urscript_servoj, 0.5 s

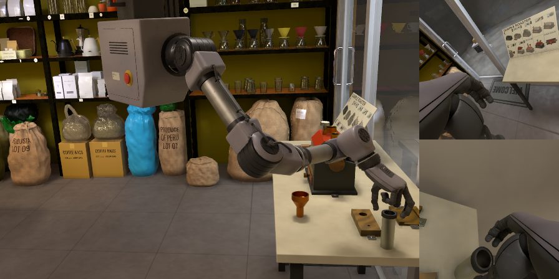R joints -6 46 91 9 -77 82, 396 -636 122, 0 0 -100, 26 -97 0, 59, tips 15 10 124, 24 84 126, 5 84 126, -11 40 66, -27 37 59. L joints 30 50 125 52 -105 27, 490 410 432, 0 0 -100, -100 0 0, 55, tips 15 -12 124, 24 -82 125, 5 -82 125, -11 -40 66, -27 -38 59. Torso joints 548. Base. Camera -661 -1195 662, 58 77 -27, 79 -61 -5
servoj([-0.1023, 0.8015, 1.5861, 0.1588, -1.3501, 1.4250]) # right
rq_move(98) # right
set_thumb([0.015, 0.010, 0.124]) # right
set_index([0.024, 0.084, 0.126]) # right
set_middle([0.005, 0.084, 0.126]) # right
set_ring([-0.011, 0.040, 0.066]) # right
set_little([-0.027, 0.037, 0.059]) # right
servoj([0.5154, 0.8690, 2.1790, 0.9050, -1.8326, 0.4727]) # left
rq_move(108) # left
set_thumb([0.015, -0.012, 0.124]) # left
set_index([0.024, -0.082, 0.125]) # left
set_middle([0.005, -0.082, 0.125]) # left
set_ring([-0.011, -0.040, 0.066]) # left
set_little([-0.027, -0.038, 0.059]) # left
set_torso([0.548])
set_base([0.000, 0.000, 0.0000])

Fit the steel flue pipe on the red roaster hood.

servoj([-0.0765, 0.7366, 1.5050, 0.0971, -1.2882, 1.4013]) # right
rq_move(97) # right
set_thumb([0.015, 0.009, 0.124]) # right
set_ring([-0.012, 0.040, 0.065]) # right
set_base([0.000, 0.000, 0.0001])
